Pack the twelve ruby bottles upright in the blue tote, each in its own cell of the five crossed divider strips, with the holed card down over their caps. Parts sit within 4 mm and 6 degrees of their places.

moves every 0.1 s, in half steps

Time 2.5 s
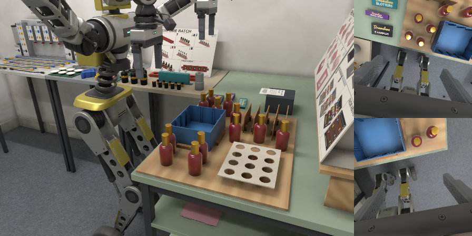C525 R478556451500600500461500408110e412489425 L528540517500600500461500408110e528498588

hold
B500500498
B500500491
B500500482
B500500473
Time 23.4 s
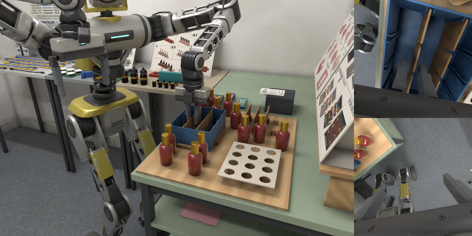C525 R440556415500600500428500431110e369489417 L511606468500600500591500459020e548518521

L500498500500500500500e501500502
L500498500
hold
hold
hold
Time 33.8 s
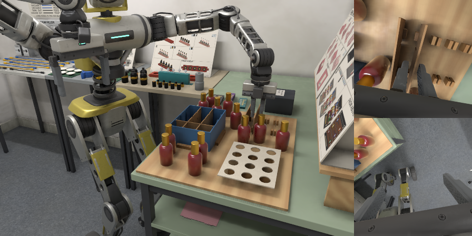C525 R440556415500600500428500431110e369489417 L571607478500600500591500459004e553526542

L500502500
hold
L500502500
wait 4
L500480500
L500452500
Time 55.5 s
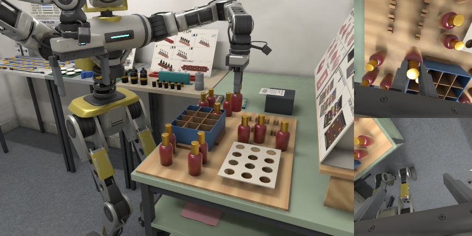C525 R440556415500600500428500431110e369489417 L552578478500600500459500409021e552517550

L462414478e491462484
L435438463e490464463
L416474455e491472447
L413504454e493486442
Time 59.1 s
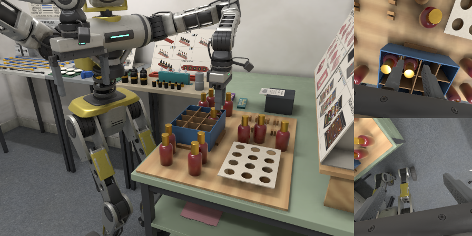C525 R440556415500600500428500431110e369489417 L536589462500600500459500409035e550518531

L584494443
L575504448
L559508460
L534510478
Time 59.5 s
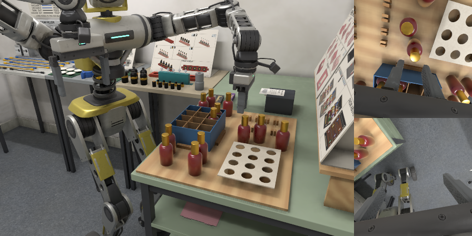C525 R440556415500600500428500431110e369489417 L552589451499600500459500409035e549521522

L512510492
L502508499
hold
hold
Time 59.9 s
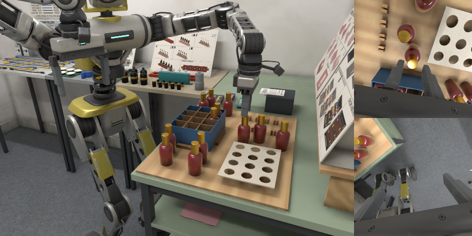C525 R440556415500600500428500431110e369489417 L553591450500600500459500409035e548522521

hold
L498514501
L499528503
L501538502
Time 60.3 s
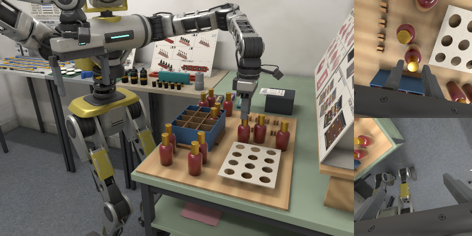C525 R440556415500600500428500431110e369489417 L553595450500600500459500409035e549523521

L500536500
L500526500
L500512500500500500465
hold
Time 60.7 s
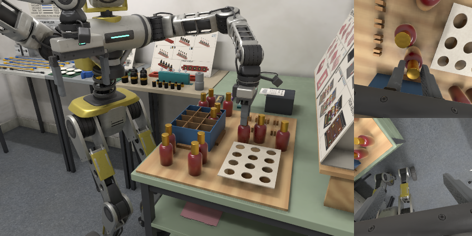C525 R440556415500600500428500431110e369489417 L553599450500600500459500409021e549526520

L500502500
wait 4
L500482500
L500460500
L501430497
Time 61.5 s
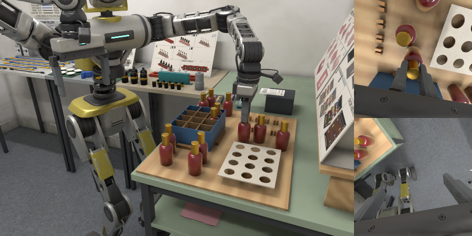C525 R440556415500600500428500431110e369489417 L553595450500600500459500409021e549524521

L497408499e494452505
L492394501
L477394504
L447416509
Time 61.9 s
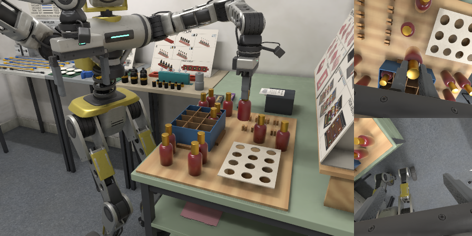C525 R440556415500600500428500431110e369489417 L551574451500600500459500409021e547514523

L416446514
L398480517
L397506520e495484504
L421532516e497494497
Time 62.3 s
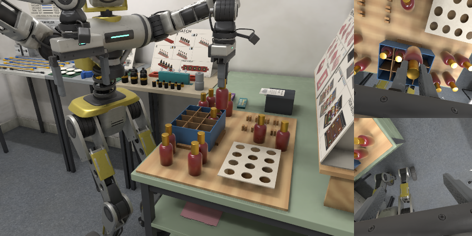C525 R440556415500600500428500431110e369489417 L532568454501600500459500409021e546508525

L451546509
L477538504
L494520501
hold
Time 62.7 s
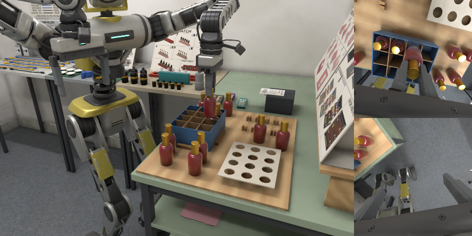C525 R440556415500600500428500431110e369489417 L525576455500600500459500409021e546510524

hold
hold
L499512498
L499528498
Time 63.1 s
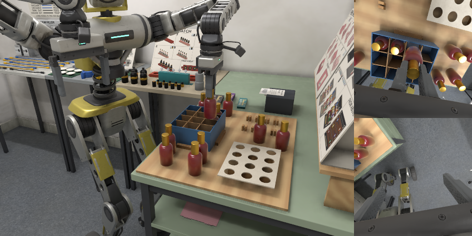C525 R440556415500600500428500431110e369489417 L525578455500600500459500409021e546510523

L498538501
L501540502
L500546500
L500552500
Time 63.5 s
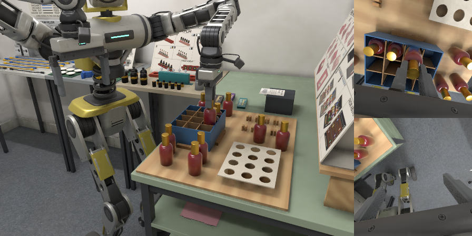C525 R440556415500600500428500431110e369489417 L525586455500600500459500409021e547515522

L500554500
L501550502
L500538500
L500524500
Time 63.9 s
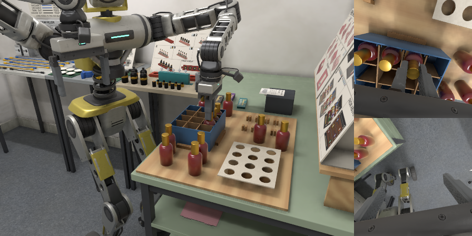C525 R440556415500600500428500431110e369489417 L525597455500600500459500409021e548520520

L500512500
L500506500500500500514
hold
L500498500
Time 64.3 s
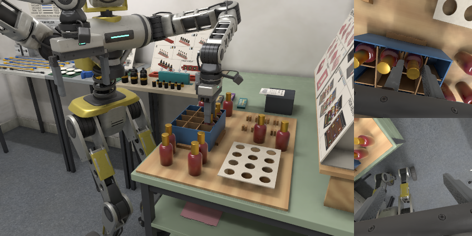C525 R440556415500600500428500431110e369489417 L525598455500600500459500409035e548521520

hold
hold
hold
L501482502e496482502
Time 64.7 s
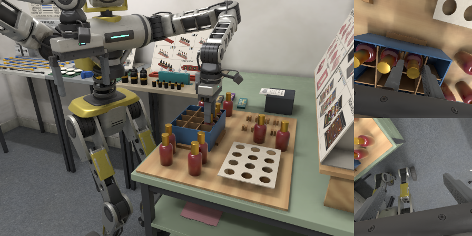C525 R440556415500600500428500431110e369489417 L525598455500600500459500409035e548521520

L509462500e498474510
L538454496
L573460491
L599476491
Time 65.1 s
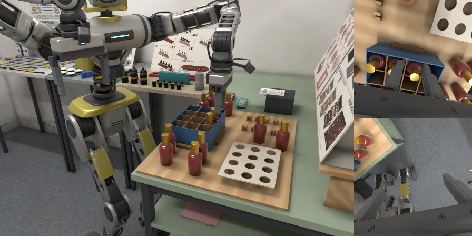C525 R440556415500600500428500431110e369489417 L536589454500600500459500409035e548517523

L610492490
L614500490
L611502489
L596506490
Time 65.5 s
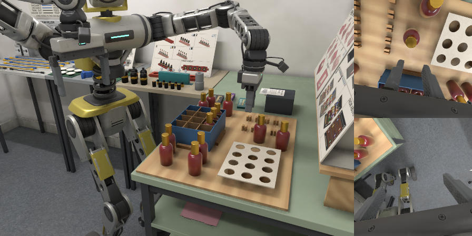C525 R440556415500600500428500431110e369489417 L560589452499600500459500409035e549521523

L576510492
L541510495
L514510496
hold
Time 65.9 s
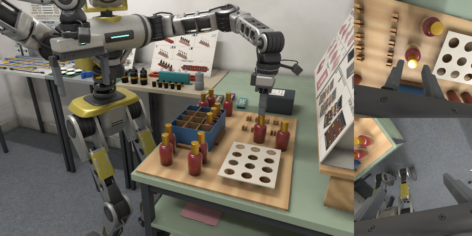C525 R440556415500600500428500431110e369489417 L567591451499600500459500409035e549524520

L500502500
hold
hold
L500514500
L500528500
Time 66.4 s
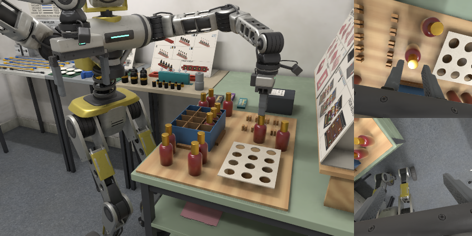C525 R440556415500600500428500431110e369489417 L567592451500600500459500409035e549524520

L500538500
L498538501
L498526501
L500512500500500500465
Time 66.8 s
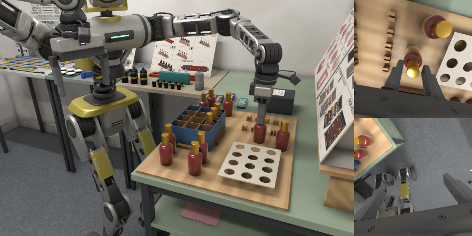C525 R440556415500600500428500431110e369489417 L567599451500600500459500409035e549528519

hold
L500502500
hold
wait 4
R499500498500502500500
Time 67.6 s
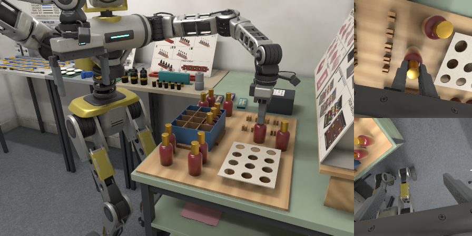C525 R440556415500600500428500431110e369489417 L567599451500600500459500409021e549528519

R495498494501504497500
R493498490500506496500
R490498487500508496500e478508505
R486498484502510495500e475508509
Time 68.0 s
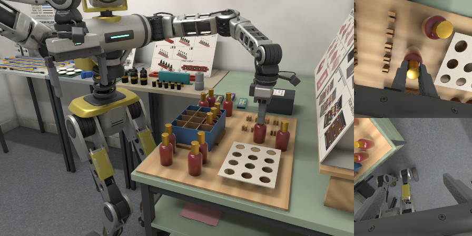C525 R438556413502600500425502434110e366491417 L567599451500600500459500409021e549528519

R485496481503512492500e468516508
R482498480502514490500e464522507
R479500479504516489500e460526509
R479502479506516489500e460532509
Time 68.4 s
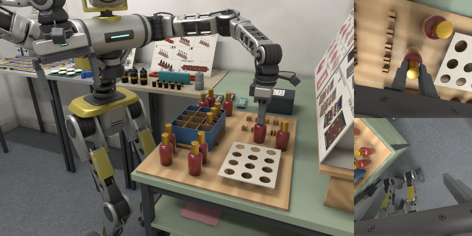C525 R435555410509600502420508441110e358495419 L567599451500600500459500409021e549528519

R482504480507516486500e459540507
R483508481509514485500e460546505
R486512484510514484500e463552501
R492516488512512483500e467556500
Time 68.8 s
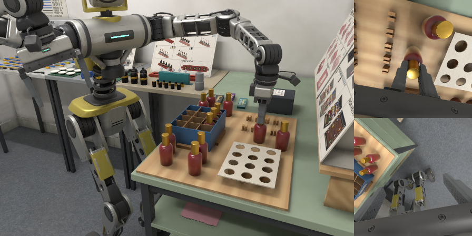C525 R431557405522597507415522453110e350505420 L567599451500600500459500409021e549528519

R499520492512510483500
R505522496514508483500e480564494
R514524502514504483500e488570488
R523526507515500484500e498572481
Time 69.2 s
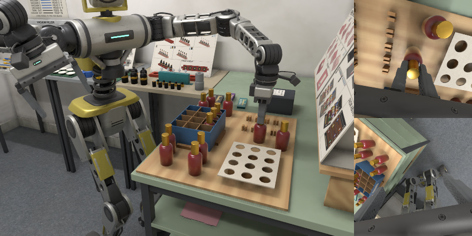C525 R432561404535592516416538461110e345519419 L567599451500600500459500409021e549528519

R533526514515496484500e509570476 Le499494498
R541524519515492484500e517566470
R548520524514488487500e529564467
R555518530511486491500e541556464 Le498500501
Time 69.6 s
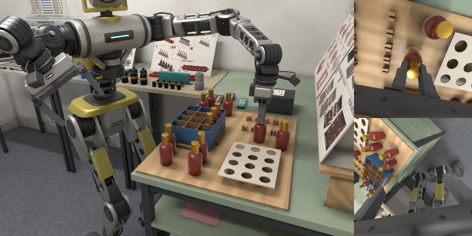C525 R440566408543586528423551461110e349534413 L567599451500600500459500409021e549527519

R560516536509482491500e546544462
R562512540506478493500e559534460
R559510544503476497500e562522461
R558510546500474500500e566508461
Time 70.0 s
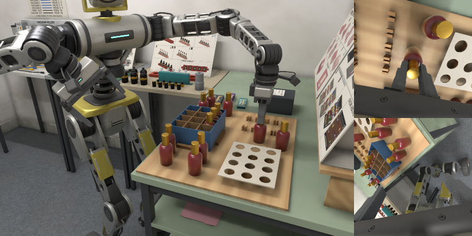C525 R453569417542582539433557453110e361542404 L567599451500600500459500409021e549528519

R554508546496474502500e569498464
R549506546491474504500e573488467
R543506542487474506500e573480472
R537508538485476507500e571472477
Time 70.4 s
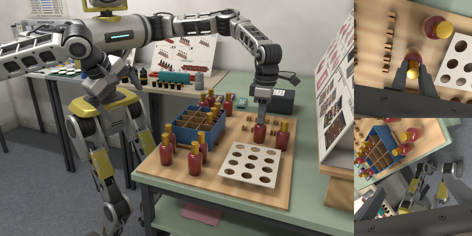C525 R464571426531586541442551437110e377540397 L567599451500600500459500409021e549528519

R530510533483478510500e568462480
R523510527481478511500e564456486 Le500500500
R519508518479480512500e558454492
R514510511478484510500e549448498
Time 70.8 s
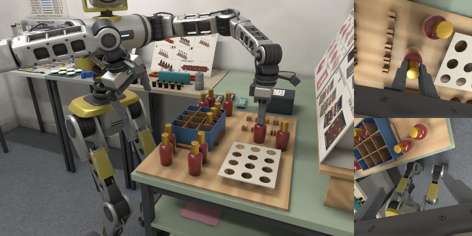C525 R469573432518593532450537422110e391531394 L567599451500600500459500409021e549528519

R509510505476486511500e545446502
R506508499476488511500e542448505
R504506494478490510500e539452509
R502504490480492509500e531454510
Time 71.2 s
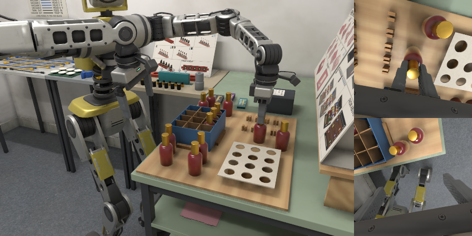C525 R471575432508598517455519413110e400519395 L567599451500600500459500409021e549528519

R500502489482494508500e525460511
R500502489484494507500e522466510
R500502489485496507500e519472509
R500500489487498506500e515476509
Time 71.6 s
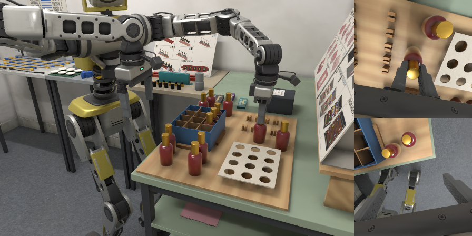C525 R471575430502600505458505409110e405512397 L567599451500600500459500409021e549527519

R499500492491498504500e510482508
R499500494495498502500e504488505
hold
hold
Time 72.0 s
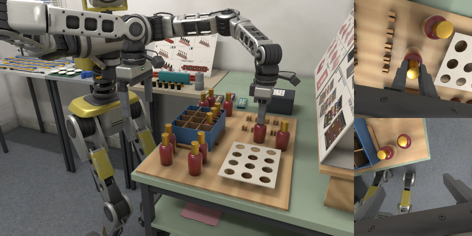C525 R471575429500600500459500409110e406509398 L567599451500600500459500409021e549528519

R503502501500500500484 L500498500
R517512508 L500482500
R536524517500500500460 L500460500
R561538528500500500465 L502430499
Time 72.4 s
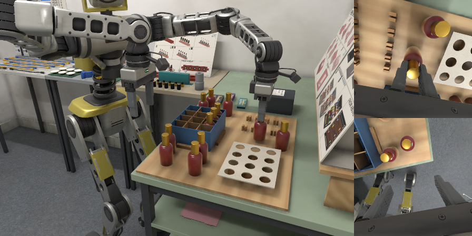C525 R474578430500600500459500409065e411510399 L567595451500600500459500409021e549526520

R577550535500500500471 L500406500
R577554534 L496392502
R562548527 L485392505e491446513
R535532515 L453412517e494446527
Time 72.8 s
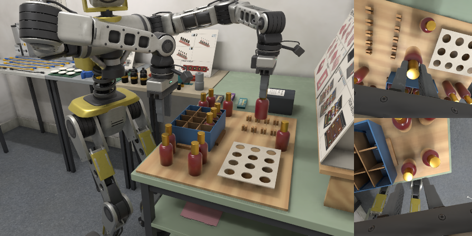C525 R490589437499600500459500409036e429515403 L566574452500600500459500409021e548516522

R511516506 L424438530
L404466539
R500502500 L396488542
L393500544
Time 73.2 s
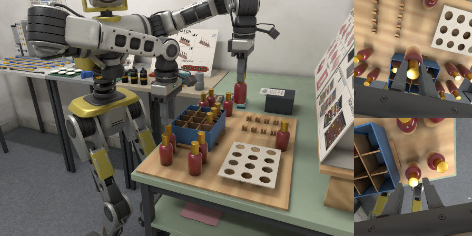C525 R491591438500600500459500409036e431517403 L547565459501600500459500409021e548509532

L392502542e499484531
L392510542e496484521
L400520541e499492512
L427540528e503504501
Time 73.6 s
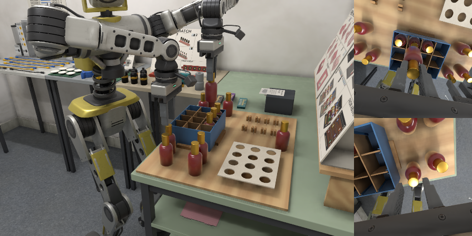C525 R491591438500600500459500409036e431517403 L525567469501600500459500409021e548506537

L459554516e506516493
L481544506e504512494
L494520501e501504497
L498506501e502504499
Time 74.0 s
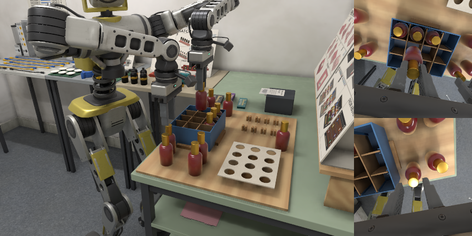C525 R491591438500600500459500409036e431517403 L519576471500600500459500409021e548508536

L500502500
hold
hold
R500514500 L500512500
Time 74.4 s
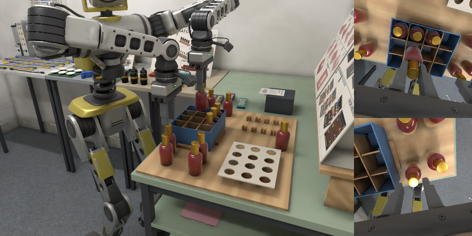C525 R491591438500600500459500409036e431516403 L519576471500600500459500409021e549509536

R498528501 L500526500
R498538501e507512501 L500536500
R500538500 L500540500
R500526500 L501546502
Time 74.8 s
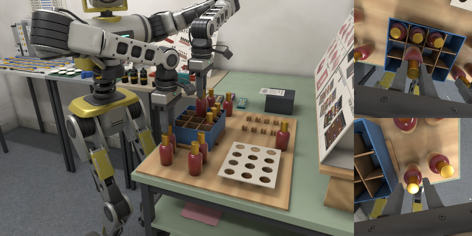C525 R491598438500600500459500409036e432519403 L519583471500600500459500409021e549512534

R500512500500500500464 L500552500
R500504500 L498554501e503518488
L498550501
R500502500 L500538500
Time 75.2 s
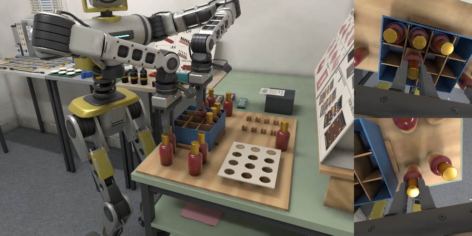C525 R491599438500600500459500409021e432520403 L519594471500600500459500409021e550516532

L502524499
L500512500
L500506500500500500514
L500500500
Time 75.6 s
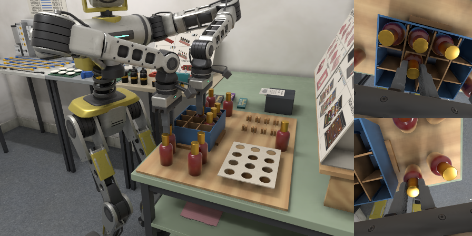C525 R491599438500600500459500409021e432520403 L519598471500600500459500409034e551518531

hold
hold
hold
R500482500 L500480500
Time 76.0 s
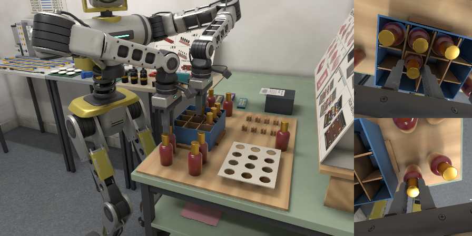C525 R491599438500600500459500409021e432520403 L519598471500600500459500409035e551518531

R500456500 L501460506
R500422500 L504446529
R501400502 L508444556
R505386511 L512460585
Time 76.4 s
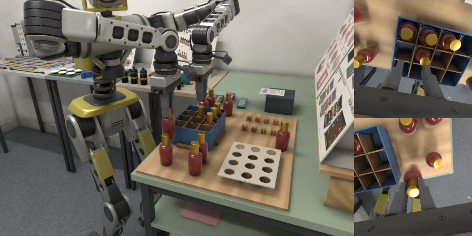C525 R491582438500600500459500409021e430513404 L520586479500600500459500409035e551514540

R511390524e501444522 L516482604e498504617
R527424556e534454537 L518498613
R539468581 L515506607
R535518572 L513520588
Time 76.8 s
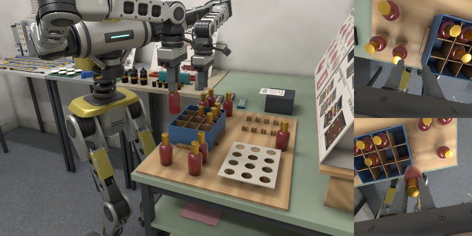C525 R497569451500600500459500409021e436505411 L524586502500600499459499409035e549518566

R522546545 L509530564
R510542517 L504524533
R502520505 L500514511
R500506500 L501506502
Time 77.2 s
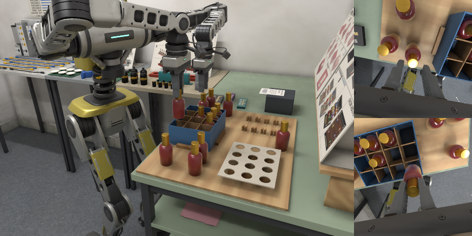C525 R499576455500600500459500409021e442508413 L525590508500600500459500409035e546524576

L500502500
hold
hold
R499514498 L500514500
R499528498 L502530499
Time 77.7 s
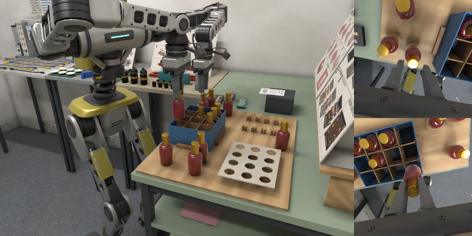C525 R499577454500600500459500409021e442508413 L525592508500600500459500409035e546525576

R500538500 L502538499
R500540500 L500536500
R500546500 L500524500e503516503
R500552500 L500510500500500500465
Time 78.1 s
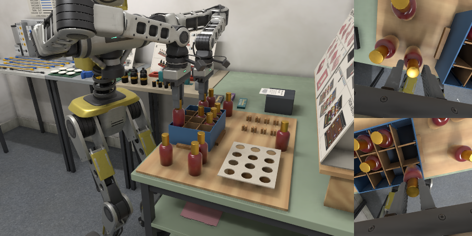C525 R499586454500600500459500409021e443513412 L525599508500600500459500409035e547527575

R501552502e509520500 L500504500
R500550500e510520502
R500538500500502500500e507516501
R500524500
